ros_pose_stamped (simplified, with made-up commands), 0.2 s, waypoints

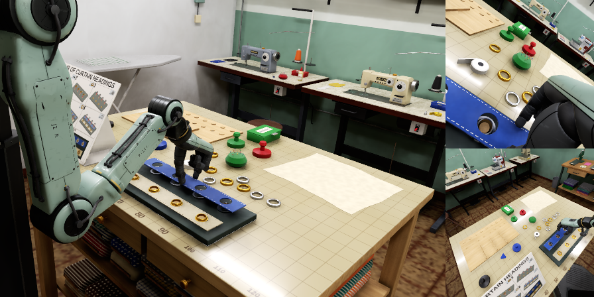R 247 418 65, -5 3 -100, 52 86 0, 21, tips 19 28 149, 21 82 151, 8 54 76, -14 51 67. Base. Camera 540 -622 595, -18 91 -37, 97 22 7
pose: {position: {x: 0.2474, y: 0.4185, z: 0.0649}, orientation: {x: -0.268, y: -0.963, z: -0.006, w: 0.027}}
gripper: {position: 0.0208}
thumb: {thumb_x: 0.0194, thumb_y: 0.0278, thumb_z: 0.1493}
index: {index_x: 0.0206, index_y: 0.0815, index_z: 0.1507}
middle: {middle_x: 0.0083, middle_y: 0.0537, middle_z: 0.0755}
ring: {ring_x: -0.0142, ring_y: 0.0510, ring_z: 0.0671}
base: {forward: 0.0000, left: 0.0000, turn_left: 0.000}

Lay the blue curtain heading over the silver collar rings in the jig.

pose: {position: {x: 0.2474, y: 0.4186, z: 0.0567}, orientation: {x: -0.268, y: -0.963, z: -0.006, w: 0.026}}
gripper: {position: 0.0055}
thumb: {thumb_x: 0.0222, thumb_y: 0.0584, thumb_z: 0.1403}
index: {index_x: 0.0249, index_y: 0.0526, index_z: 0.1406}
middle: {middle_x: 0.0083, middle_y: 0.0538, middle_z: 0.0754}
ring: {ring_x: -0.0142, ring_y: 0.0510, ring_z: 0.0670}
